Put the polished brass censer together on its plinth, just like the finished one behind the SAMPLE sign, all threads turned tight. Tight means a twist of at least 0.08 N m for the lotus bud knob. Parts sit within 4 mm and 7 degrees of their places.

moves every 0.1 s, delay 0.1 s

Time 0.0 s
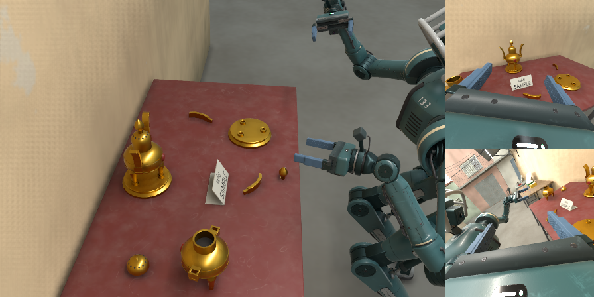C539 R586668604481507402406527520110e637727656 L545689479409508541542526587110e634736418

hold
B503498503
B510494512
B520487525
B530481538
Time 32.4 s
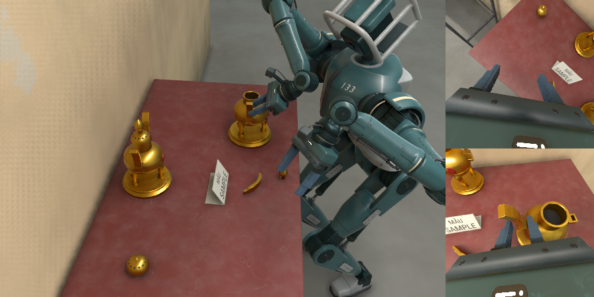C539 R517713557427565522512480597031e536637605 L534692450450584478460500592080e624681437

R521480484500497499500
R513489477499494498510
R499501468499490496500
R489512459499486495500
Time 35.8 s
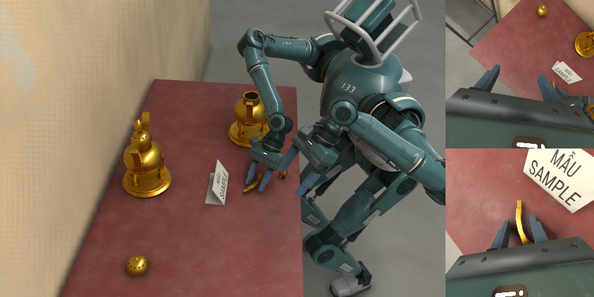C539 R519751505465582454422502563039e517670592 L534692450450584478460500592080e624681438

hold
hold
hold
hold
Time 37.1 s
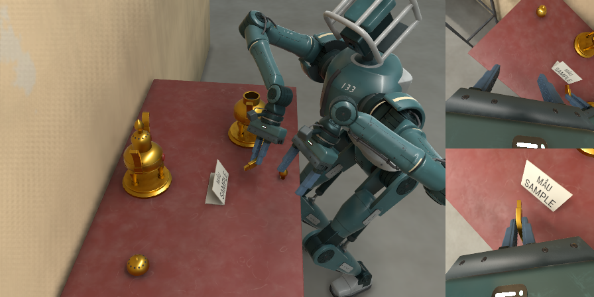C539 R519727511472586458425508566011e518659602 L534692450450584478460500592080e624681438

R500449522504505489500
R500449522503505489500
R500450524503505488500
R501452525504505487500
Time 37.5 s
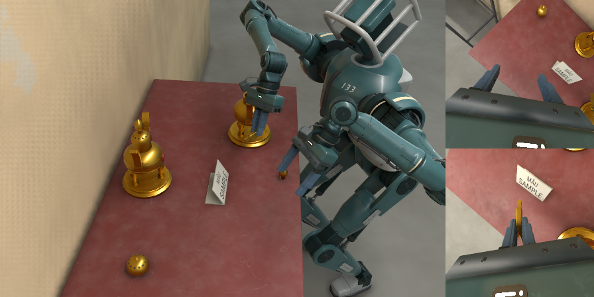C539 R519706520483591463432516571011e519654613 L534692450450584478460500592080e624681437

R501459529505506485500
R500468532505507484500
R500480534505507483500
R500489534505507483500
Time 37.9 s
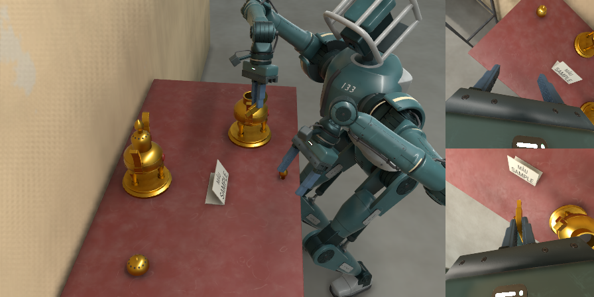C539 R520690532500595470442524578011e520652621 L534692450450584478460500592080e624681437

R500497535506508483500e497506521
R500500534506508482500e497508522
R500500534505507482500
R499500534505507483500
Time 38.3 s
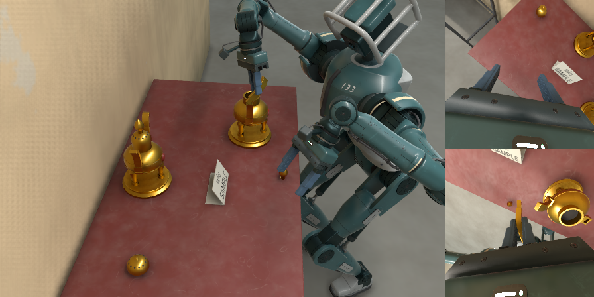C539 R520688546521595476458531585011e518654630 L534692450450584478460500592080e624681437

R500499534506507483500
R501499534506507483500
R500500534506507483500
R500502534505507482500
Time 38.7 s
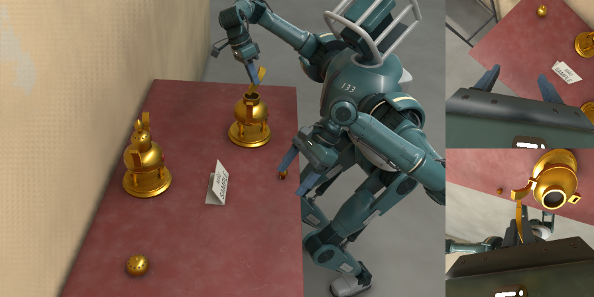C539 R520688560541589480474532591011e517659639 L534692450450584479460500592080e624681437

R501504533505507482500
R501508532505507483500
R501512532506507483500
R500515532506507483500e504516524
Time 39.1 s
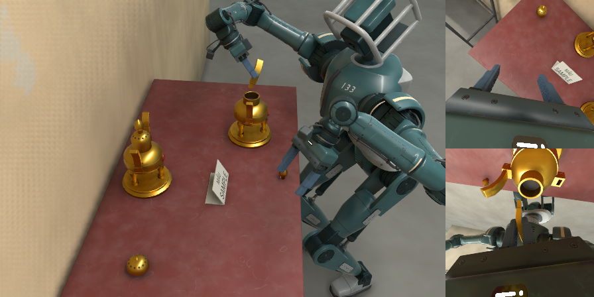C539 R520690574560578481492530595011e517666649 L534692450450584479460500592080e624681437

R500517532505507483500
R500519531505506483500
R500523528505505484500
R500525524504505487500
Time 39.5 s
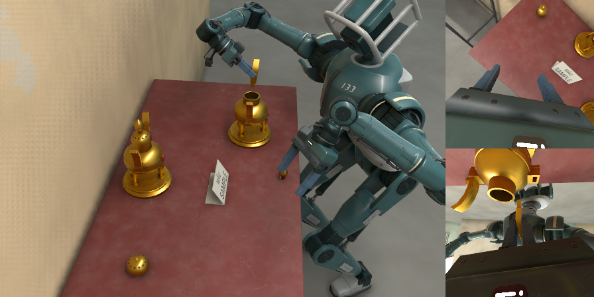C539 R520697587576562480508522597011e519674659 L534692450450584478460500592080e624681437

R500523514503503493500
R500519506501501497500
R500511500
R500504500500500500500
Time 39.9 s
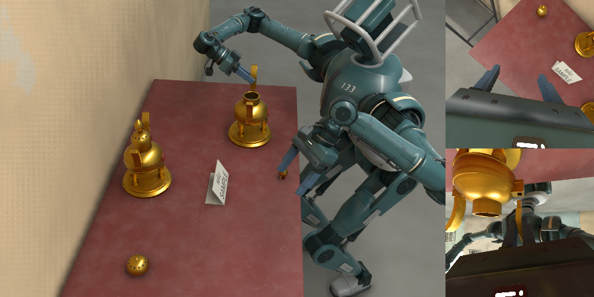C539 R520706592581555479513518597011e520680664 L534692450450584478460500592080e624681437

hold
hold
hold
R500501500501501500500
R501503500
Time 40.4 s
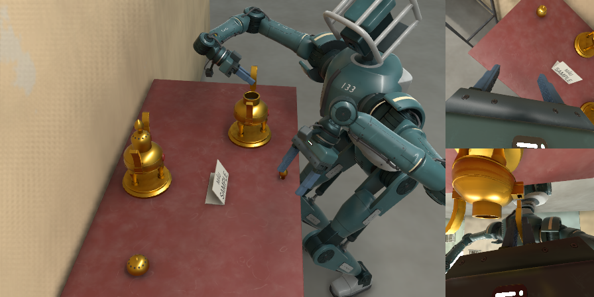C539 R520707592580555479513518597011e520681664 L534692450450584478460500592080e624681437

R501505500501501501500
R500506500
R500505500
R500505500
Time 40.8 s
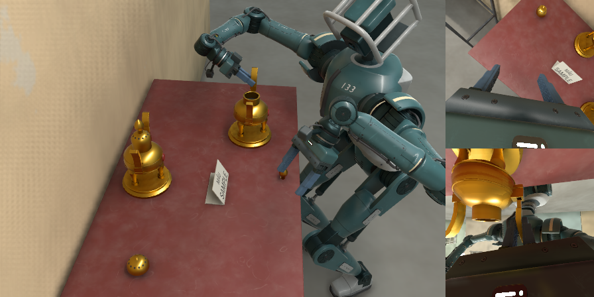C539 R521709592580557479514517598011e520681665 L534692450450584478460500592080e624681437

R500505500
R500505500
R500505500
R500505500
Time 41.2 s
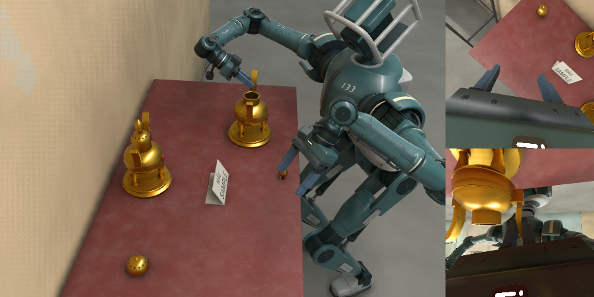C539 R521711592580557478514517597011e520682665 L534692450450584478460500592080e624681437

R500505500
R500504500
R500503500
R500502500
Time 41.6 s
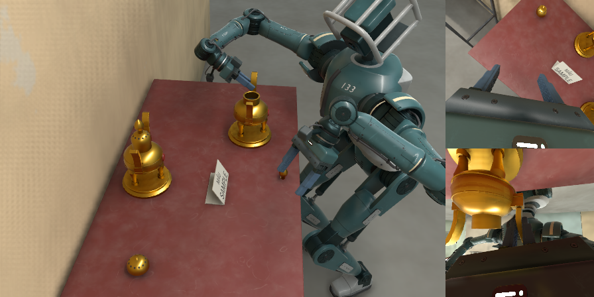C539 R521713592580557478514517597011e520683665 L534692450450584478460500592080e624681437

hold
hold
R500501500500500500519
hold
hold
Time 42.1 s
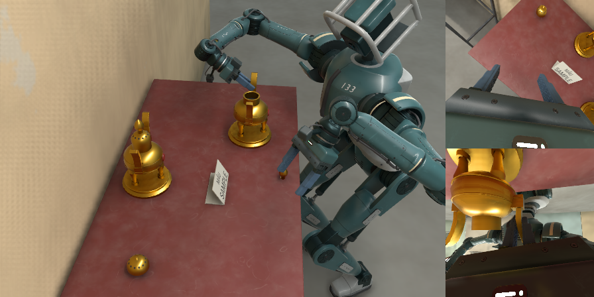C539 R521713592580557478514517597012e520683665 L534692450450584478460500592080e624681437

hold
hold
hold
R494495502 L497505496500500500510
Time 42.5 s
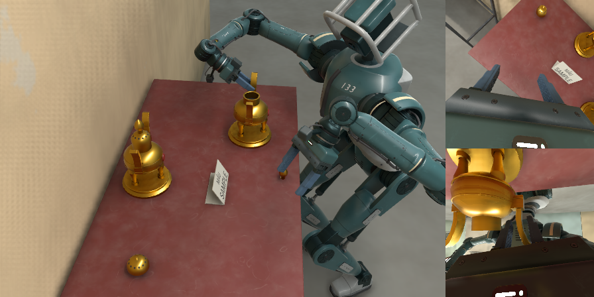C539 R521714592580557478514517597030e520683665 L534692450450584478460500592080e624681437

R487490504 L493511490
R477483506 L487520482500500501500
R470477508501500501530e495488487 L483524478499501502500
R469473511501499506500e497483488 L485522480
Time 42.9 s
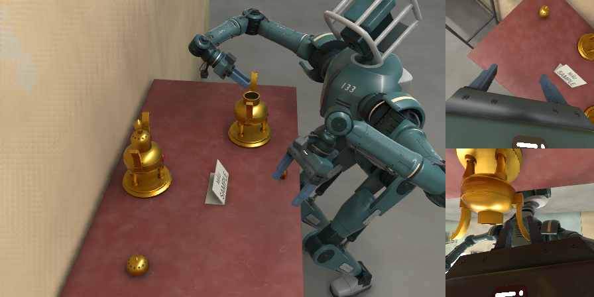C539 R514709594580557478514517597030e519682663 L530698445449583478460499592090e624682437

R472473513501499512500e502473491 L490515486
R478475515501498516500e509466496 L495507493500500501500
R482477514501498518500e513466499
R484481514501498519500e512475502
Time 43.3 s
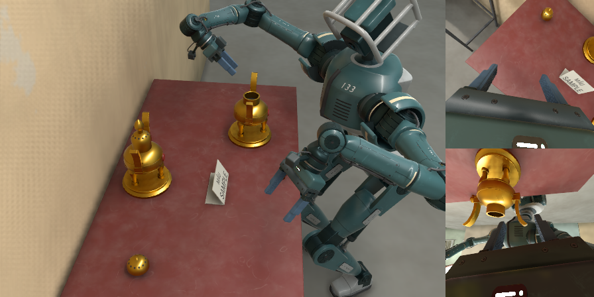C539 R503698599569570481510518598060e520672659 L527703439448583478461499592090e624684437

R484484513501497519500e510483503
R484489513501497519500
R484492512501498519500
R485496512501498519500
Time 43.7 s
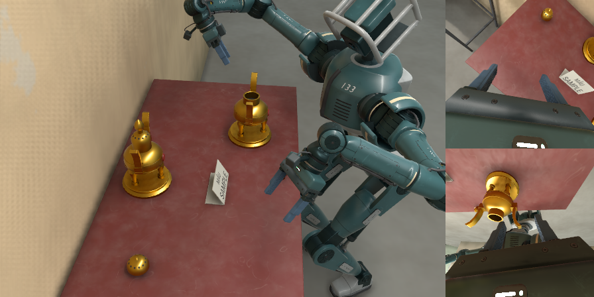C539 R496692605548586483501518598060e524664661 L527703439448583478461499592090e624684437

R485499512501498519500
R485501512501498519500
R485501512501498519500
R485500512501497519500
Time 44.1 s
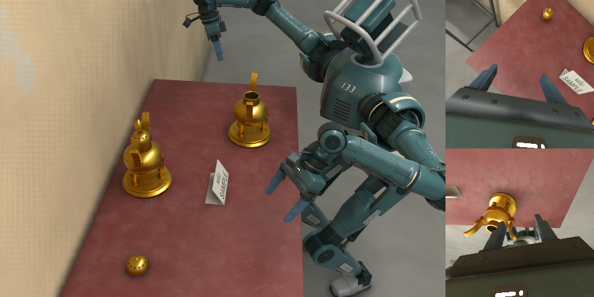C539 R490692610523596485494516598060e528663666 L527703440448583478461499592090e624684437

R485500512501497519500
R485500511501498519500
R486500511501498519500
R488500510501498519500
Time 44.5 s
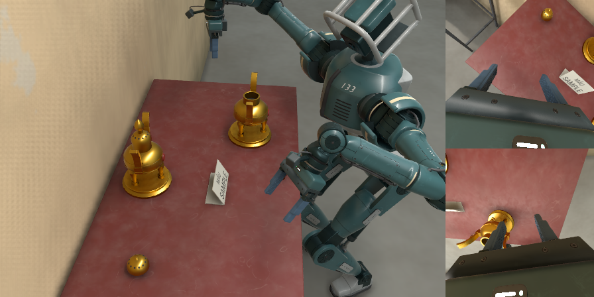C539 R484692614496599487486512598060e532665672 L527703440448583478461499592090e624684437

R489499510501498519500
R490499509501498518500e514508516
R491499508501498518500
R493499507501498519500
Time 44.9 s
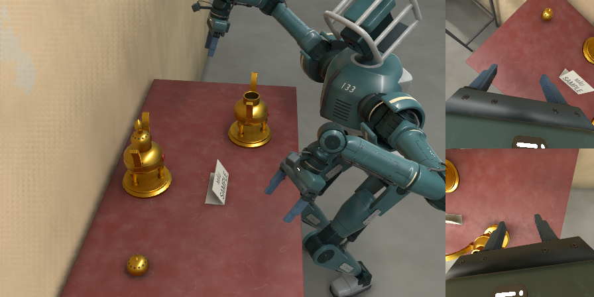C539 R479692618470595488480507598060e537668678 L527703440448583478461499592090e624684437

R494498507501498518500
R496498506501498515500
R497499504500499510500
R499499502500499505500
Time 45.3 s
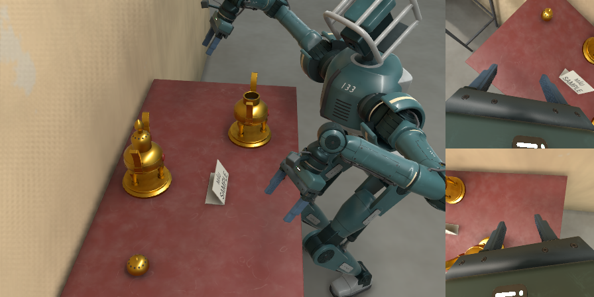C539 R477691621449585488477500597060e542674684 L527703440448583478461499592090e624684437

hold
R500500500
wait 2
B500502497
B499507492
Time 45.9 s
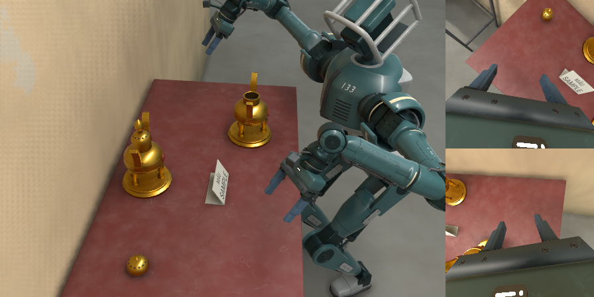C539 R477691621447584487476500597060e543675685 L527703440448583478461499592090e624684437

B499512485
B499517479
B499522473
B498526468
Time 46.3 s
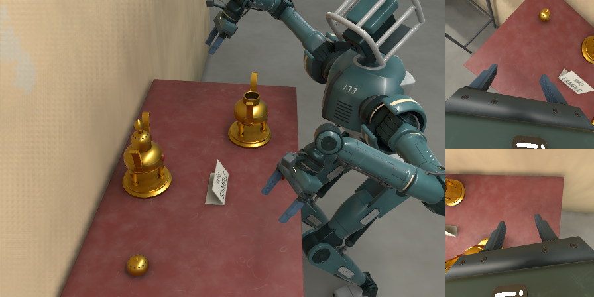C539 R480691622447584489480500598060e549675684 L523703439447583480464499593090e621684433

B498529463
B498533459
B498535456
R500500499 B498537454
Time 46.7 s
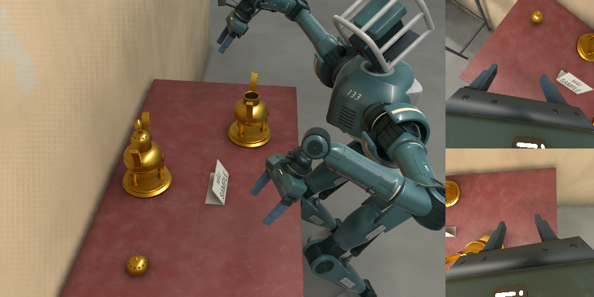C539 R491691625446584495490500600060e566675679 L514703438445583486474499597090e611684421

B498538452
L500500500 B498539451
B498539451
B498538452
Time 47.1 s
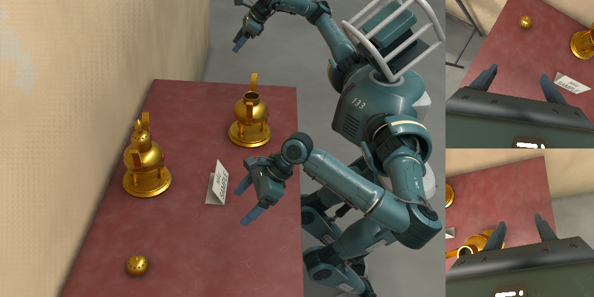C539 R505691626446584502504500600060e586675669 L502703438444583494488499599090e595684408

B498537454
B498535456
B498532459
B498529463
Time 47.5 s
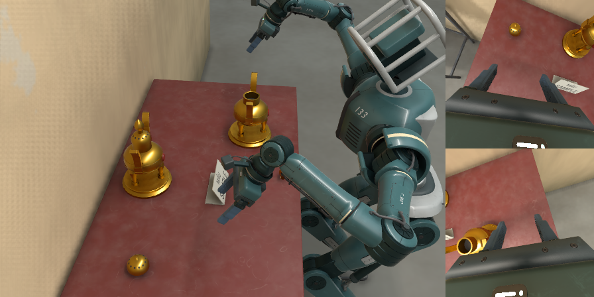C539 R518691626446584510517500598060e605675658 L491703440444583501501499600090e579684398

B498525469
B498521474
B499516480
B499511485
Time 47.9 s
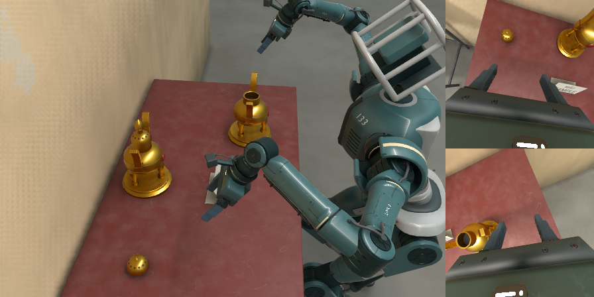C539 R528691624448584515527500596060e617675648 L483703442444583507511499599090e567684392

B499506492
hold
hold
hold
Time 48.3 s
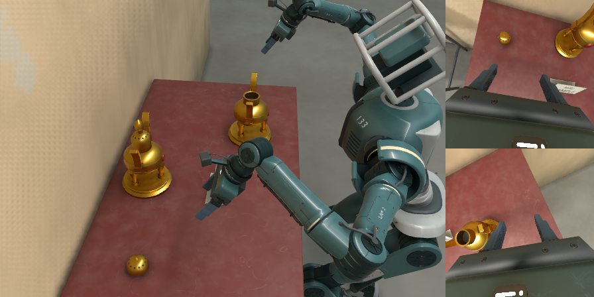C539 R531691624448584516529500596060e621675645 L481703443444583508513499599090e563684390

hold
hold
L495505498
L488512495500500501500
L478522490500500502500
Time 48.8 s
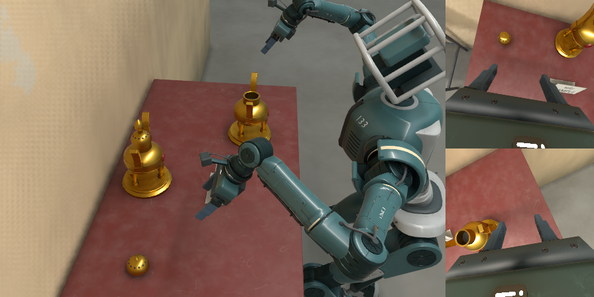C539 R531691624448584516529500596060e621675645 L480704442444583508513499599090e563685390

L470529486500501503500
L465534484500501503500
L463536484500501503500
L462537484500501503500
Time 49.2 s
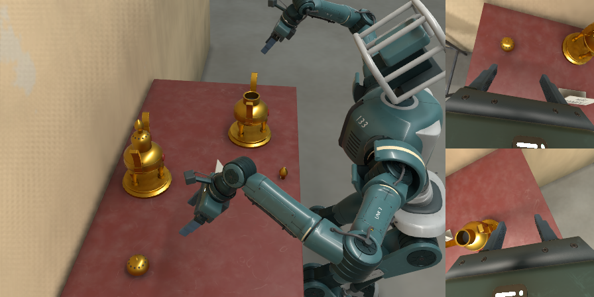C539 R531691624448584516529500596060e621675645 L469715437442581509514500599090e561687391

L463537484500501503500
L464536485500501503500
L467534486
L475526489500500502500
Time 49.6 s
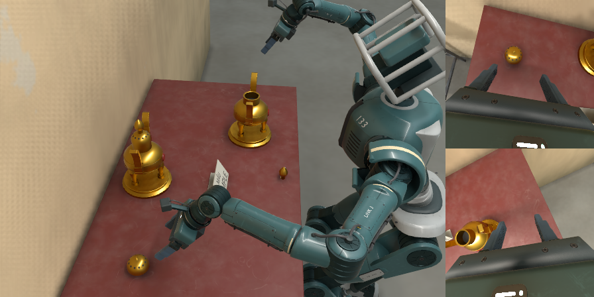C539 R531691624448584516529500596060e621675645 L453730431439579510516500599090e555690394

L483517493e491501507
L492508497
hold
L500500500
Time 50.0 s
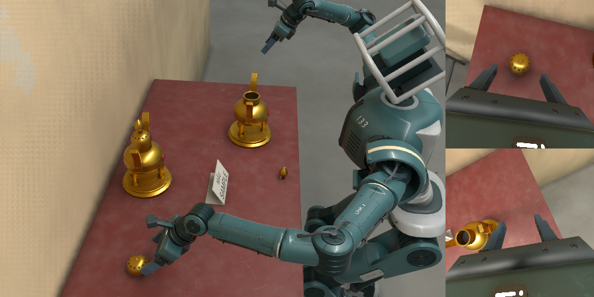C539 R531691624448584516529500596060e621675645 L446738428438578510516500599090e551691397

hold
L499500500
L494506501
L489512502
L484519504500501500500
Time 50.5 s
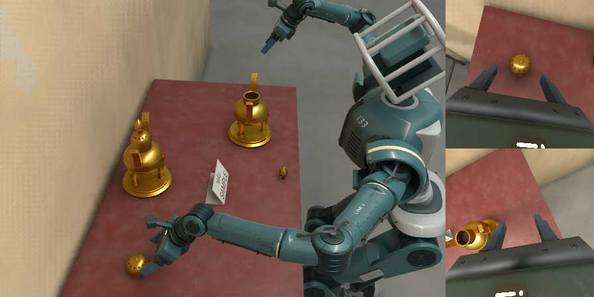C539 R531691624448584516529500596060e621675645 L445739428438578510516500599090e550691398

L482521503
L483520503
L487516502
L493509501
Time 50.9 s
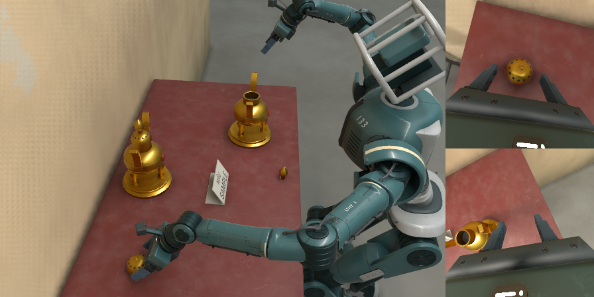C539 R531691624448584516529500596060e621675645 L438747429438578510516500599090e544694403

hold
hold
L500500500500500500460
L500500500500500500460
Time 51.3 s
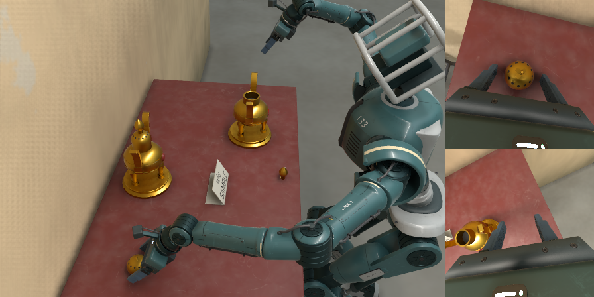C539 R531691624448584516529500596060e621675645 L436749429438577510516500599090e542695405

L500500500500500500460
L500500500500500500460
L500500500500500500460
L500500500500500500460
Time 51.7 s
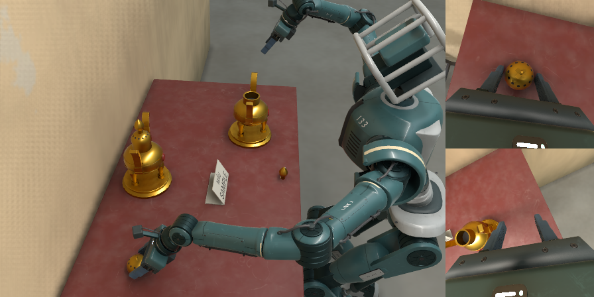C539 R531691624448584516529500596060e621675645 L436749429438577510516500599061e542695405

L500500500500500500490
L500500500500500500490
L500500500500500500490
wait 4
L500492500
L500482501
L501466504500501501500
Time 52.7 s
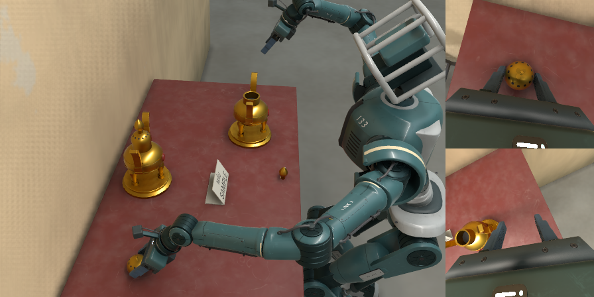C539 R531691624448584516529500596060e621675645 L436749429438578510516500599059e542695405

L505456509500502500500
L510451518500504500500
L514451526500505500500e506481497
L516452530500506500500
